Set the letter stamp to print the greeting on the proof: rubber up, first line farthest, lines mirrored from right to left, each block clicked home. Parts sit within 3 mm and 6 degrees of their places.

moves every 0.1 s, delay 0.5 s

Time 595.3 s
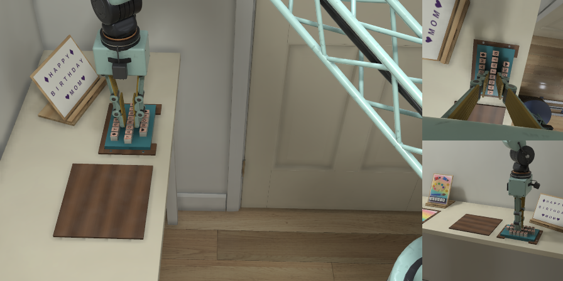C545 R449746523500600500600500498024e499571466

hold
hold
R500500500500500500488
hold
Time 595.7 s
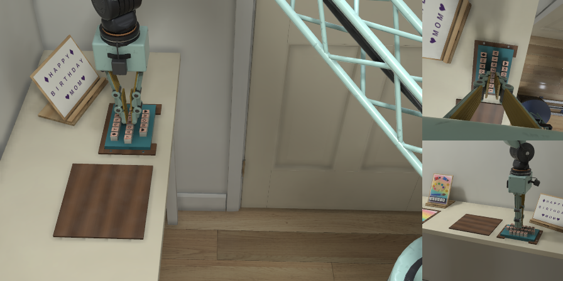C545 R449742523500600500600500498012e499568465

hold
hold
R500503500
R500508500
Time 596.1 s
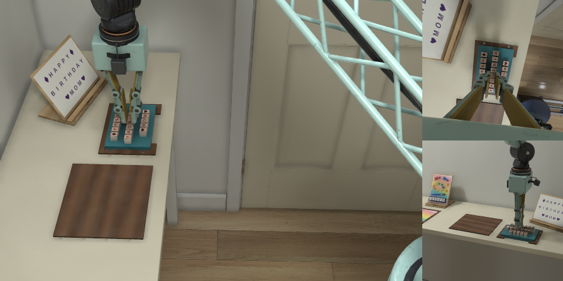C545 R448742522500600500600500498010e499568465

R500512500
R500513500
R500512500
R500515500
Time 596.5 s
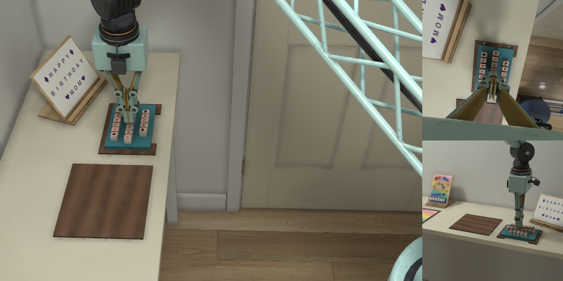C545 R448743522500600500600500498000e499568465

R500517500
hold
hold
R500507500
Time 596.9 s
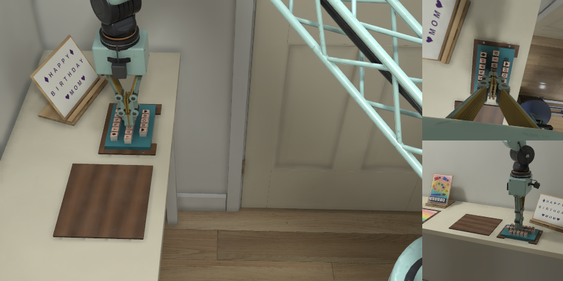C545 R448745522500600500600500498000e498571466

R500498500
R500493500
R501489500500500500507
R505485499
R511482497500500500521
R526485493
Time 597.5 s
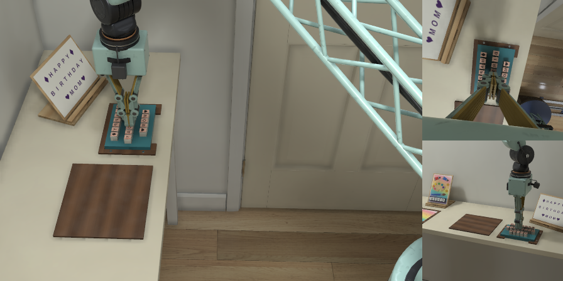C545 R448745522500600500600500498000e499570465

R541494489500500500525
R549498488
R550497487499500499526
R549498487
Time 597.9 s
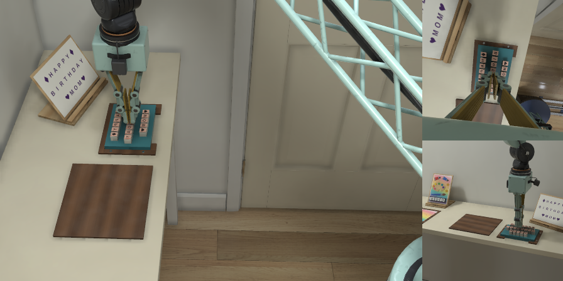C545 R450740522500600500600500498007e501565464

R549499487499500498526
R549498487
R548498488499499498521
R544499489
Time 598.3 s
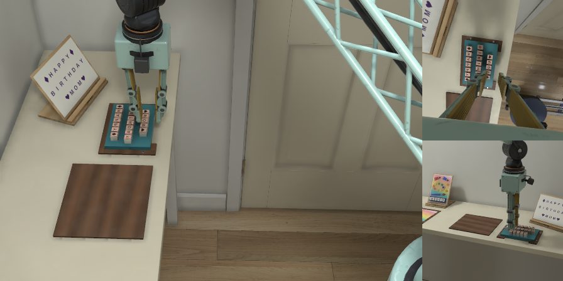C545 R464738518499600501600501498038e508557464

R538499490499500498508
R527499493
R516499496
R507501498
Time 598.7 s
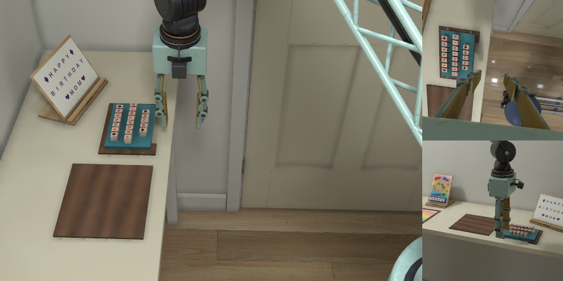C545 R485737513499600501600501498073e519548465

R501501499499500499500
R500500500
hold
hold
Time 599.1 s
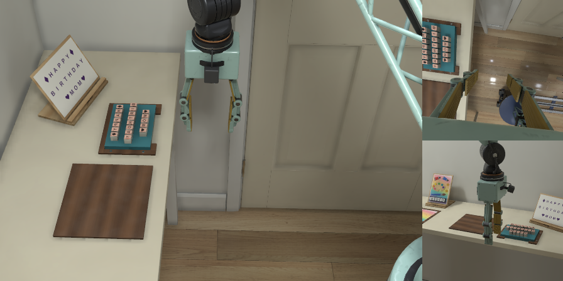C545 R502736508499600501600501499090e528543467

hold
hold
hold
hold
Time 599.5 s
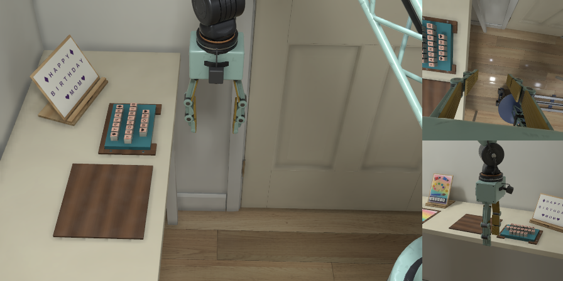C545 R503736508500600500600500499090e528543467

hold
hold
hold
hold
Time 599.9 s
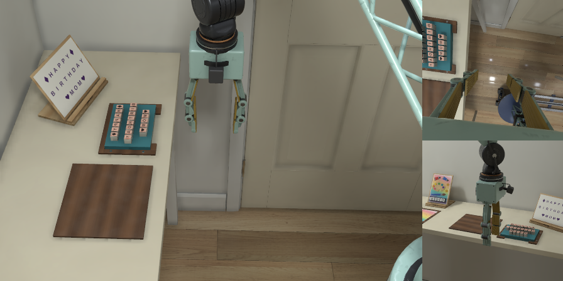C545 R503736508500600500600500499090e528543467

hold
hold
hold
hold
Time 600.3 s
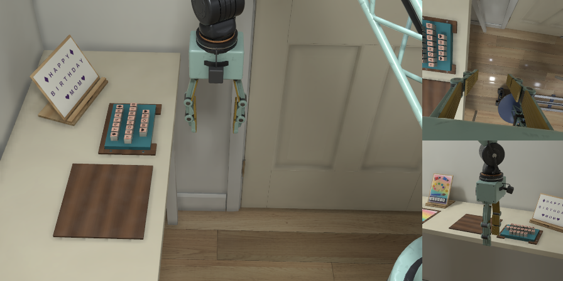C545 R503736508500600500600500499090e528543467

done
